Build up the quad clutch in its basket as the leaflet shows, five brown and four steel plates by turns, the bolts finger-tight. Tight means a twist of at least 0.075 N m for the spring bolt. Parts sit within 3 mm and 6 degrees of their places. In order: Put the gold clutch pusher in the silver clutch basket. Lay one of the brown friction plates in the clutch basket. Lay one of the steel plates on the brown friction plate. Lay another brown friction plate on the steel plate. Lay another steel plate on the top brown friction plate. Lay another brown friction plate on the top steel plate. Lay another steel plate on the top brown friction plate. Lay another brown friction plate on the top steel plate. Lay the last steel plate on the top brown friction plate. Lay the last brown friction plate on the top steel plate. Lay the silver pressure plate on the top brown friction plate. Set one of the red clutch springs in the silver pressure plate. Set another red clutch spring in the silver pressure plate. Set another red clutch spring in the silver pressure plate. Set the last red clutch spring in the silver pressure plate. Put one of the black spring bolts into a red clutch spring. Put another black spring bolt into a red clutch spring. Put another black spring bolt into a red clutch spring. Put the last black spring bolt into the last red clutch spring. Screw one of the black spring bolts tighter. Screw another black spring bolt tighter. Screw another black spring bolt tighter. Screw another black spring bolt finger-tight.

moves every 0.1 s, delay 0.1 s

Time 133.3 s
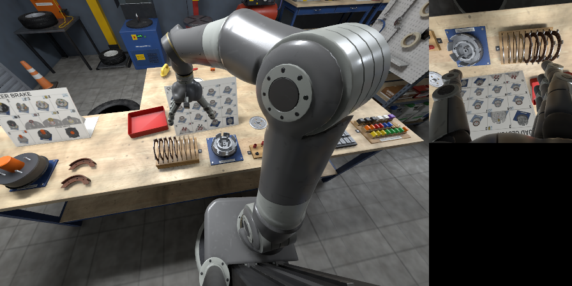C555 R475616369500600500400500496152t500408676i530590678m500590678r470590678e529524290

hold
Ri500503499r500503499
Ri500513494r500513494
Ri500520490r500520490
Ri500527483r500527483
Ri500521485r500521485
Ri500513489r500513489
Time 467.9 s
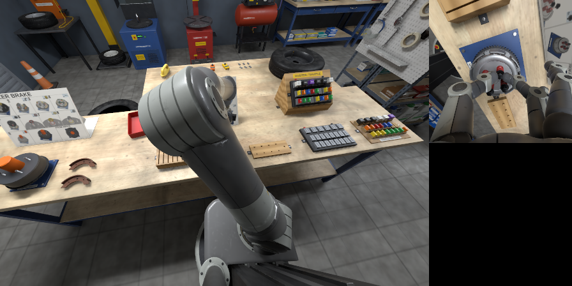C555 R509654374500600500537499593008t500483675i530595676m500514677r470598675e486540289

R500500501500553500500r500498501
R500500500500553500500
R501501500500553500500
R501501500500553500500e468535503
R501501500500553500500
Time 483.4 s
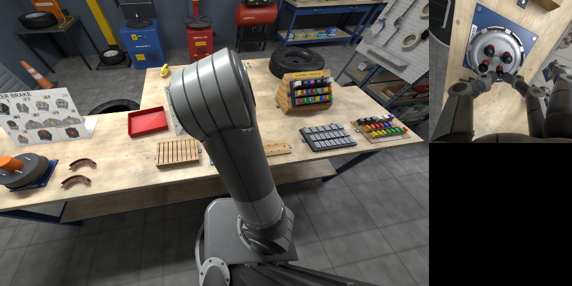C555 R518654376501600500458500591008t500482676i530600674m500513678r470598675e499533293

R500501500500553500500i500496502r500498501e467520501
R500501500500553500500
R500501500500553500500
R500501500500552500500e466528503
R500501500500553500500
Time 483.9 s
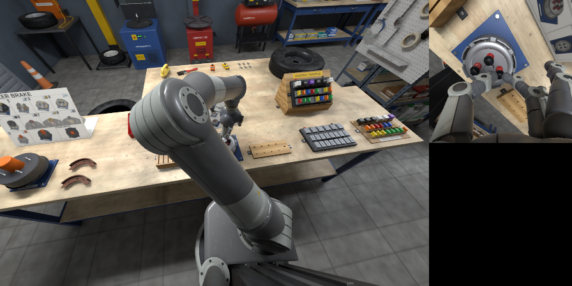C555 R519654376501600500564499577008t500482676i530595676m500513678r470595676e477548294

R500501500500553500500
R500501500500553501500e471535506
R500501500500553501500
R500501500500553500500
R500501500500553500500
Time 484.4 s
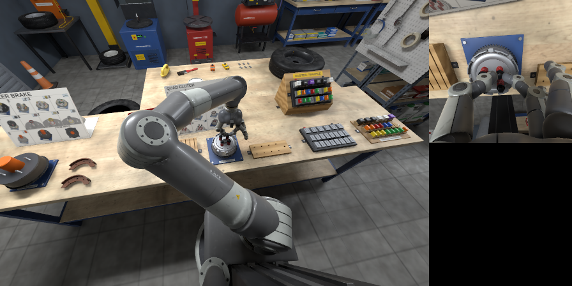C555 R519654376501600500600499495008t500482676i530595676m500513678r470595676e464563296

R500501500500553500500
R500501500500553501500e483541510
R500502500500553501500
R500502500500546500500
R500502501500535500500
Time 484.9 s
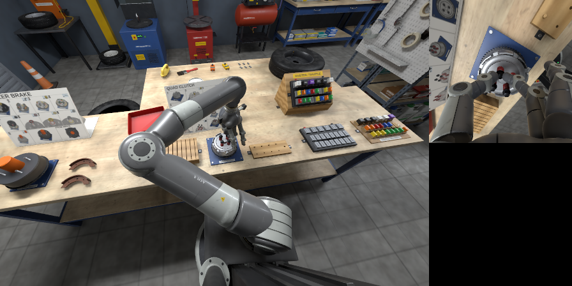C555 R519654375501600500548500412008t500483676i530595677m500514678r470595676e454585300

R500502501500521501500t500504499m500493498
R501502500499508501500t500499500m500499500
Rt500498500m500501500
Rt500497500m500503500
Rt500496500m500503500
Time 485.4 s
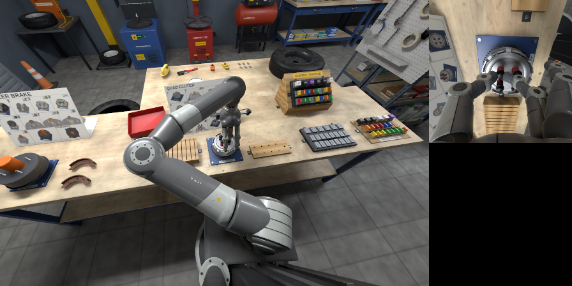C555 R518654375501600500514500401010t500482676i530595677m500515679r470595676e452592302

Rm500503500
Rt500499500m500504500
hold
R500496500m500505501
R500490500
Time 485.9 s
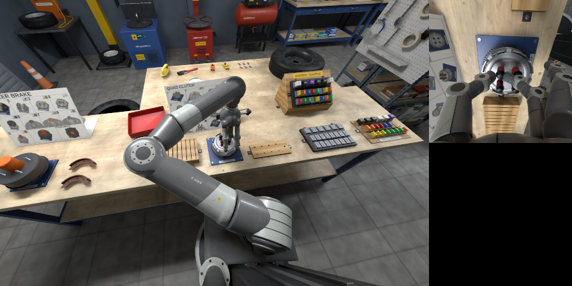C555 R519654375501600499515499401014t500479676i530595677m500516677r470595676e453592302

R500487499501493500500i500506497m500504501r500505497
R500488498501481500500i500517491m500501500r500516491
R499491497500466500500i500519489m500499500r500517491
R498496496500452500500t500499500i500516490r500516490
R496499494500445500500i500513490r500514490
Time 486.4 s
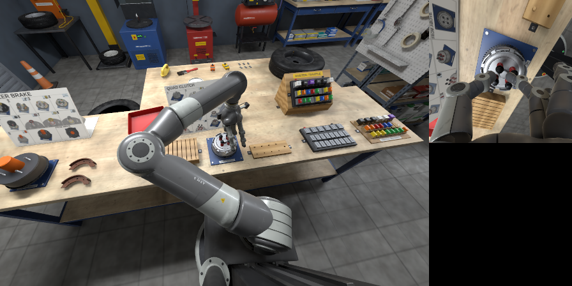C555 R518649374500600500560500420018t500479676i530614666m500520678r470612667e456577297

R495500492500444500500i500510492r500511491e516461481
R494500492500444500500i500507494r500508494
R494500492500444499500
R494499491500444499500i500502498r500502498
R494499491500444500500
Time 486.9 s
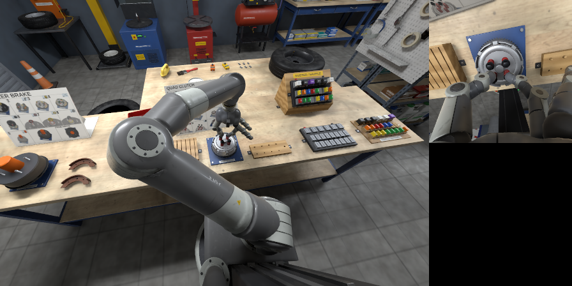C555 R515648370500600500599500517018t500478676i530624658m500520678r470624657e468554286

R493500492500444500500e532464485
R494500492500444500500e533467487
R494500492500444500500
R495499494500444500500
R497499496500444499500
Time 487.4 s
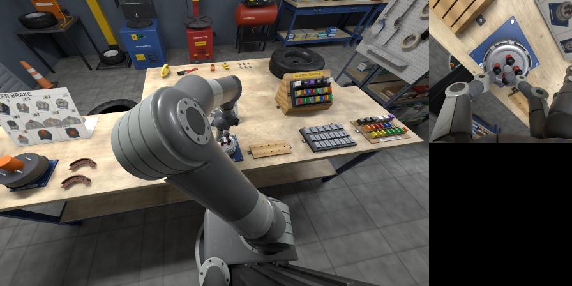C555 R512649366500600500541500591018t500478676i530625657m500520678r470624657e484538281

R497500497500444499500e539480499
R498500498500444500500
R499499499500444500500e533487504
R500499500500444500500
R500500499500444500500
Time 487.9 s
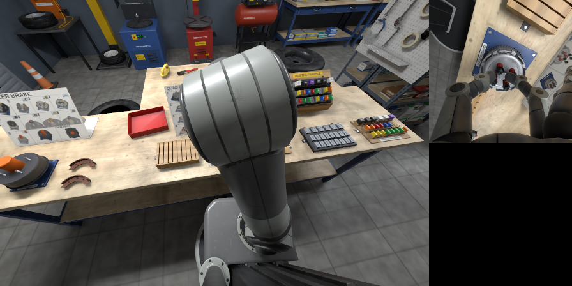C555 R510649365500600500438500578018t500478676i530625657m500520678r470624657e506527281

R500500499500445500500e519496503
R500500500500446500500
R499500500500447499500
R500500500500448499500
R501500499500453500500
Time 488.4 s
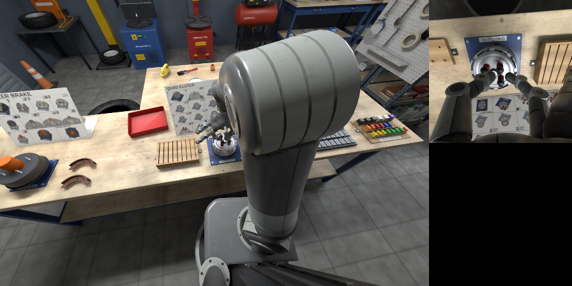C555 R510649365500600500401501484018t500478676i530625657m500520678r470624657e517524282

R501500499500462500500
R500500500500474500500e500500500
R499500500500488500500
hold
R501500500
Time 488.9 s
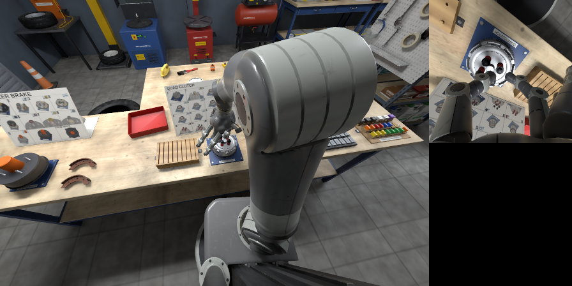C555 R510649364500600500422501438018t500478676i530625657m500520678r470624657e520524283

hold
hold
R501507500499497500500
R501513500499495500500
R500513501
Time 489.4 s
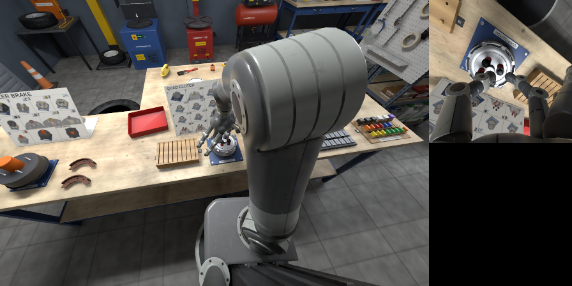C555 R511651365500600500424500436018t500478676i530625657m500520678r470624657e519524284

R500508500500499500500t500504500m500495500
R501504500t500505500m500494500
Rt500505500m500494500
R500500500t500505500m500499499
Rt500501500m500497499
Rt500504498i500498502m500491496r500498502
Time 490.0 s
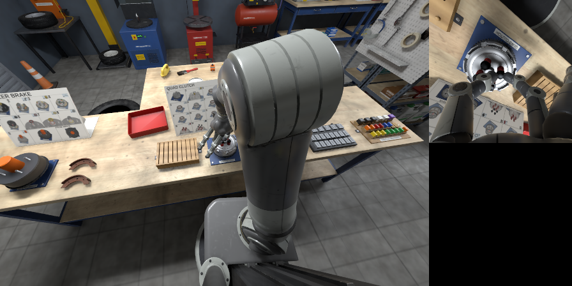C555 R511654365500600500425500434011t500482676i530625657m500516679r470624657e516525286

R500500500500502500500t500505498i500493506m500489496r500494505
R500500500500511500500t500506498i500493506m500488496r500493506
R500500500500523500500t500507497i500492506r500492506
R500500501500537500500i500492506m500488496r500492506
R500500501500547500500t500508497i500492506m500487495r500492506e487503498
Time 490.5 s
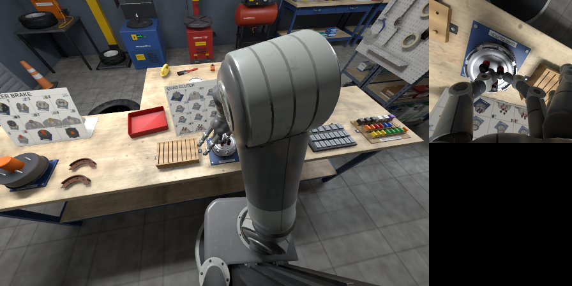C555 R511654365500600499410500455008t500483676i530616664m500514678r470616664e516525286

R500500501500552500500t500509496i500492505m500486494r500492505
R500500501500553499500i500492505m500485494r500492505e482505497
R500500501500552499500i500492505r500492505
R500501501500552499500i500492505r500492505e477507496
R501501501500553500500t500510496i500493504r500492504e472509496
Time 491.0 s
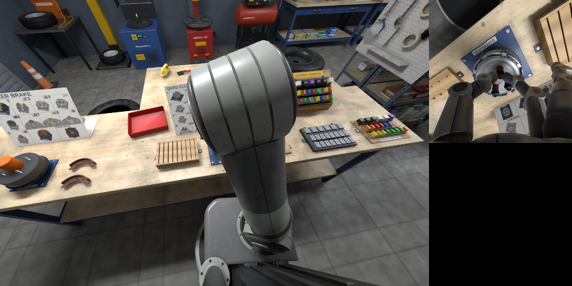C555 R511654365500600499414501551008t500482676i530604672m500513678r470604672e507528285

R501500501500553500500
R501501501500552499500r500495502e467514496
R501501500500552499500
R501501500500552500500e462522497
R501501500500552500500
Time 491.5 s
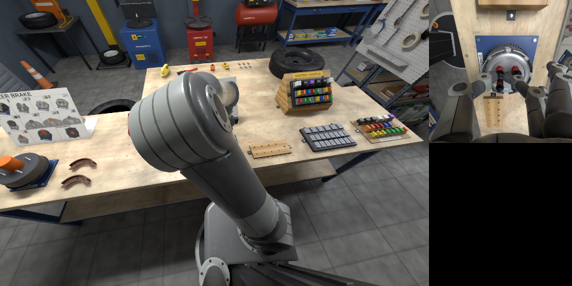C555 R511654365500600500498500600008t500482676i530599675m500513678r470596675e491535282

R501501500500552499500
R501501500500553500500
R501501500500553500500e464534503
R501501500500552500500
R500501500500552500500
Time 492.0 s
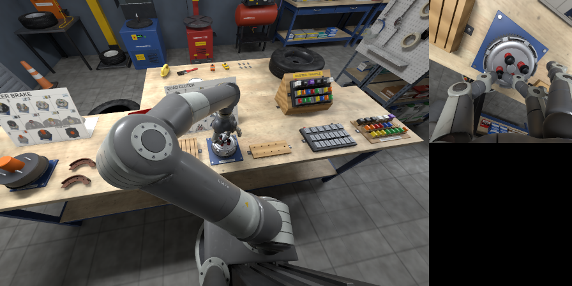C555 R511654365500600500589500546008t500482676i530599675m500513678r470596676e467554282

R501501500499553500500e472539507
R501501500499553500500
R500501500500552500500
R500501500500552500500
R500501500500553500500
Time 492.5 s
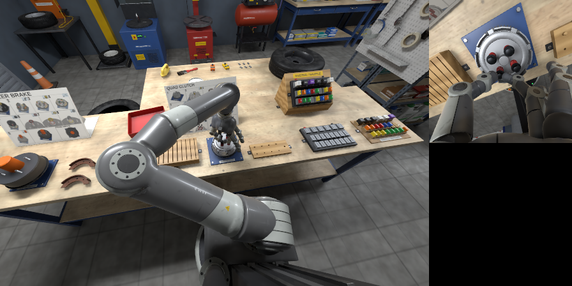C555 R511654364501600500591499458008t500482676i530599675m500513678r470596676e455571284

R500501500500553501500e485542511
R501501500500550501500
R501501500499541500500
R500501500499530500500t500507497i500499500m500489496
R501501500500516501500t500502499m500496499
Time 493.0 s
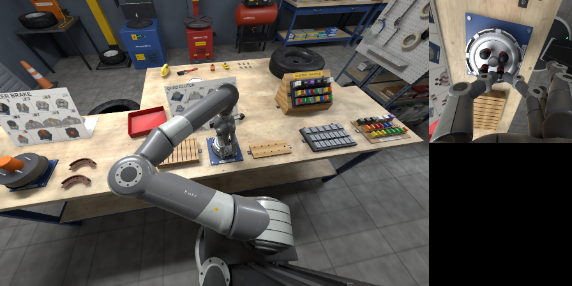C555 R511654364501600500524500403007t500483675i530598675m500514678r470596676e448593288

R501501500t500499500i500501500m500501500
R501501500499500500500t500498500i500501500m500502500
Rt500497500m500503500
Rt500496500m500503500
hold
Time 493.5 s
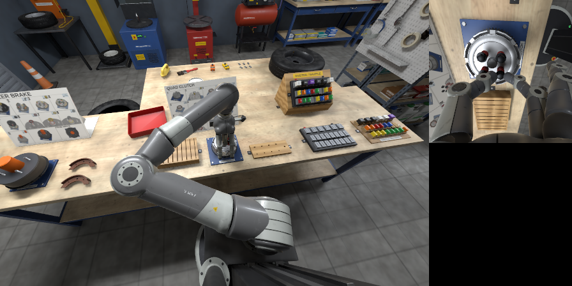C555 R511654364500600499515499401013t500481675i530599675m500517679r470596676e447595290

Rt500496500
hold
R500494501t500496501
R500487501500498500500
R500487501500488500500
R500490501500476501500t500501500i500512492m500501499r500514493
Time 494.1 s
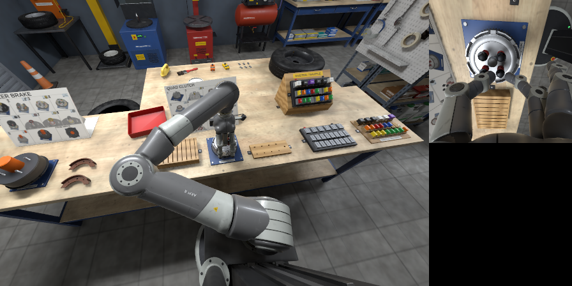C555 R511651364500600499517499401018t500477675i530599675m500519679r470596676e448593289

R500495503500462501500i500519488r500520488
R500498505500451500500i500520487r500519488
R500499506501447500500i500514490r500515489
R499500506501446500500i500507494r500510492e518463494
R499500507501446500500i500504496r500507495e520464496
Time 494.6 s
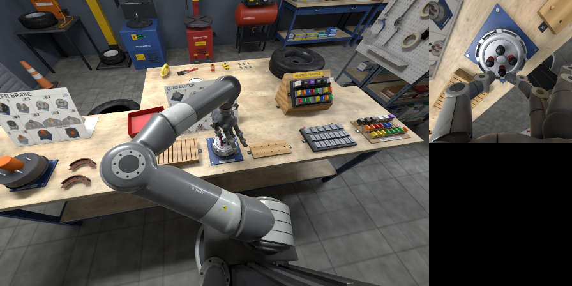C555 R511649367500600499580500440018t500478676i530620661m500520678r470617663e455573286

R498500508500446500500i500503497e524463497
R498499508500446500500e527463498
R499499508501446500500e529465499
R499500507501446500500e531466500
R499500507501446500500e533469501
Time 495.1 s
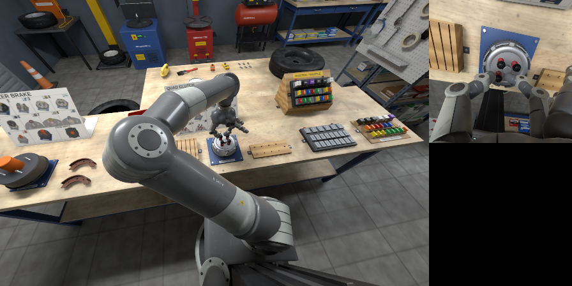C555 R510649371500600499592501540018t500478676i530624657m500520678r470624657e469553286

R499499506501447500500r500500499e534472502
R499499505500447500500e535474503
R499499503500446500500r500501499e535477503
R499500502500446500500
R499500501501446500500
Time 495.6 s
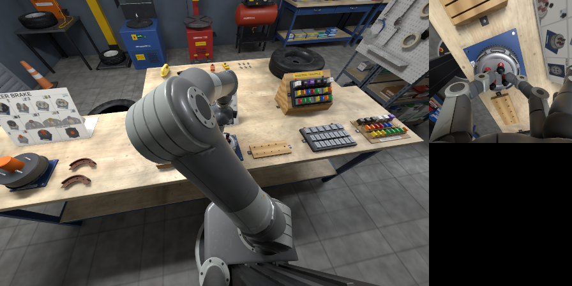C555 R509649374500600499501501600018t500478676i530624657m500520678r470625656e492535288

R499499500501446501500e530485502
R500499499500447500500
R500500499500449500500
R500500500500458500500
R500500500500470500500
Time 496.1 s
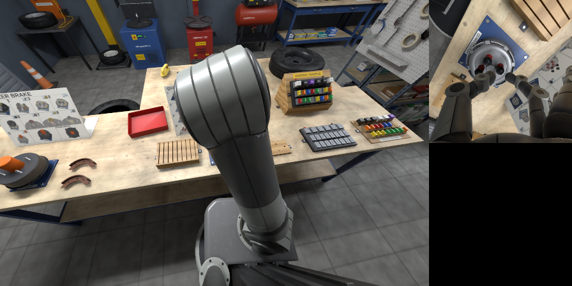C555 R509649374500600500416500554018t500478676i530624657m500520678r470625657e507529289

R499500500500484500500
hold
hold
R501507500500496500500e495503503
R501513501500492500500e493504506
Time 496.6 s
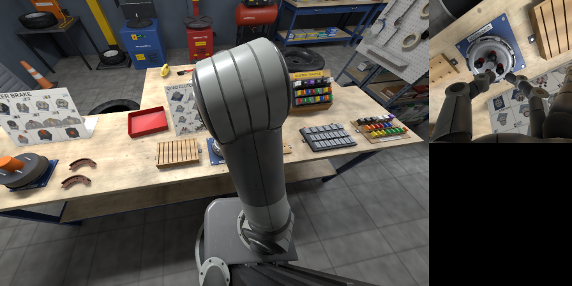C555 R509649374500600500406500535018t500478676i530624657m500520678r470625657e507529290

R501513501500495500500
R500509500t500503500m500497500
R500504499t500504500m500496500
Rt500504500m500496500
Rt500504500m500496500
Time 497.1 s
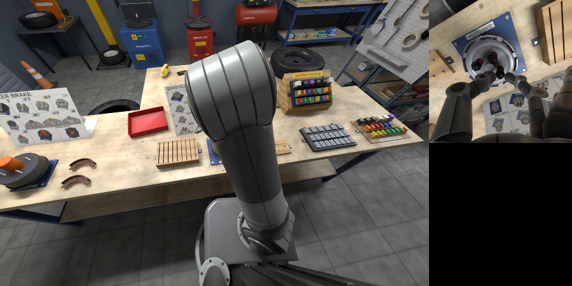C555 R509654374500600499404500529014t500480675i530624657m500518678r470625657e505530292

Rt500499500m500496500
Rt500501500m500499500
Rt500507497i500497503m500489495r500496503
Rt500515494i500493506m500480490r500493506
R501501500500501500500t500519492i500493506m500474487r500493506
R501500500500511500500i500492506r500492506
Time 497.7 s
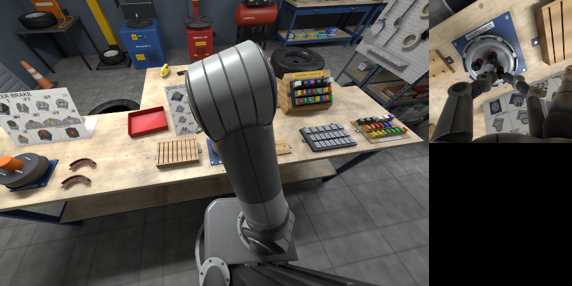C555 R509654374500600500404500529007t500483675i530620661m500513677r470620661e506530292

R500500500500523500500i500492506r500492506
R500501501500537499500i500492506m500474487r500492505e483506498
R500500501500547499500i500492505r500492505
R500501501500552500500i500492505r500492505e474511497
R501501501500552500500i500492505r500492505
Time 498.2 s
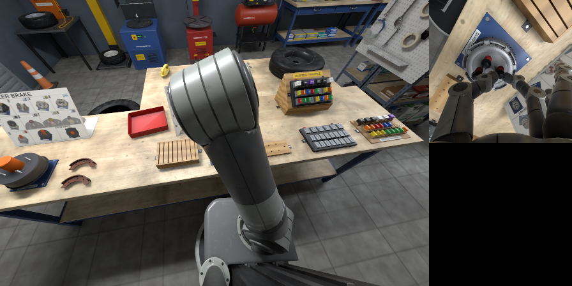C555 R509654374500600500432501574006t500484675i530610669m500513677r470609668e500533291

R501501501500552500500i500492504m500475488r500492505e469517497
R501501501500552500500r500491504
R501501501500552500500
R501501501500553500500i500495502r500495502e465525499
R501501500500553499500
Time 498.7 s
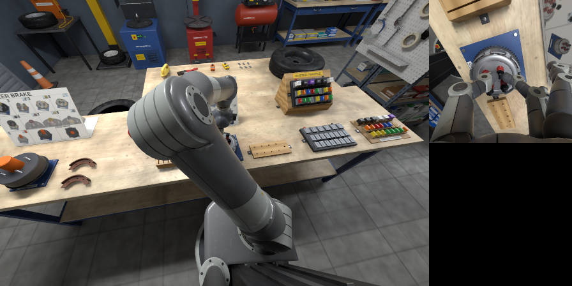C555 R509654374499600500536500593006t500483675i530599674m500513677r470596675e479544289

R501501500500552499500
R501501501500552500500e469533502
R501501501500552500500
R501501500500552500500
R501501500500552500500e474538506
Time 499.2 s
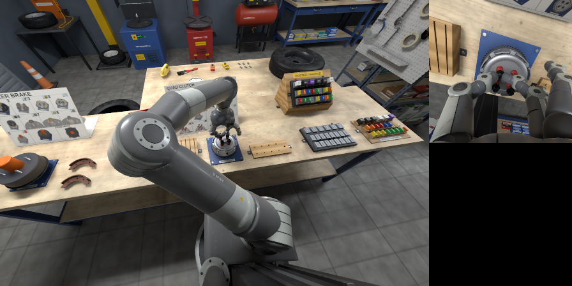C555 R510654374500600500598500519006t500483675i530595676m500513677r470594676e463562290

R501501500500552500500
R501501500500551500500
R501501500500544500500
R501501501500536500500
R501501501500530501500
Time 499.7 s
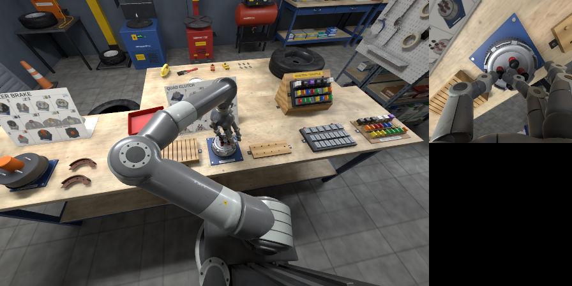C555 R509654374501600500575500434006t500483675i530595676m500513677r470594676e453581292

R501501500500527501500e494522507
R501501500499525500500
R501501500499523500500
R501501500500521500500
R501501500500519500500
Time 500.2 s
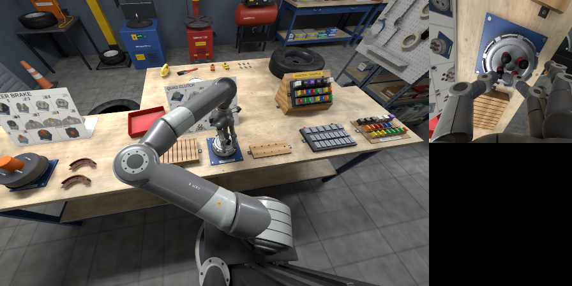C555 R509654374500600500539500408006t500484675i530595676m500513677r470594676e451589294

R501501500499515500500
R501502500499510501500
R501502500500505500500
Rt500513494m500480491
Rt500503499m500494498
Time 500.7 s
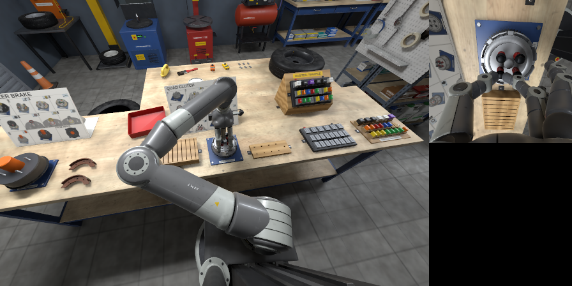C555 R509653374500600500516500401004t500485674i530595676m500513677r470594676e449594296

R499506501499500501500t500494503m500505502
Rt500492503m500506502
Rt500490503m500507502
hold
hold
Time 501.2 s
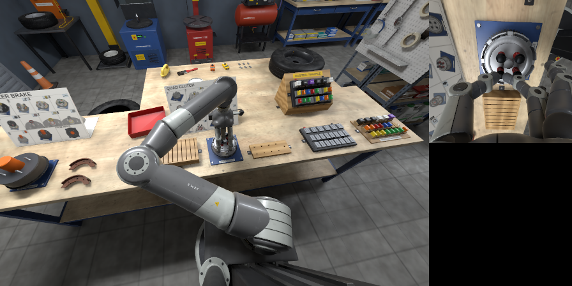C555 R509653374500600500515500401008t500484674i530595676m500515677r470594676e450593296

R500501499t500497500m500501500
R500500499t500499500
R500494499t500501500
R500488500500498500500t500501500m500502501
R501487499500490500500i500509496r500509496
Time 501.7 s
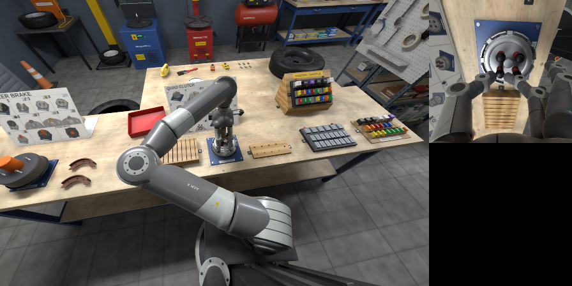C555 R509652374500600500515500401014t500480675i530595676m500517677r470594676e450593296

R503490499500479500500t500499501i500517491m500502501r500519490
R505494498500464500500t500498501i500517490r500520488
R506498496500453500500i500516489r500516489
R507500495501449500500i500514490r500512491e515462489
R507500495501448500500i500510492r500509493e517462489
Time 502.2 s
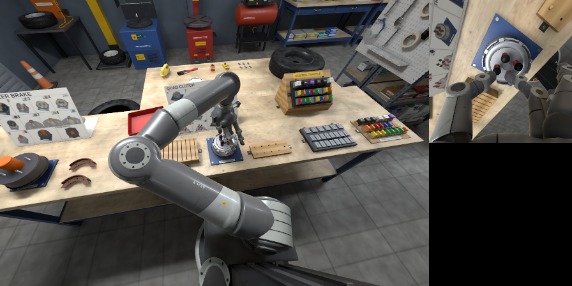C555 R512649372500600500570500429016t500479676i530616664m500519678r470617663e454578292

R508499494500447500500i500506495e521460490
R509499494500448499500e525459490
R510500493500448499500r500501499e528460490
R509500493500448500500r500501499e532461491
R508499494500448500500e535463491
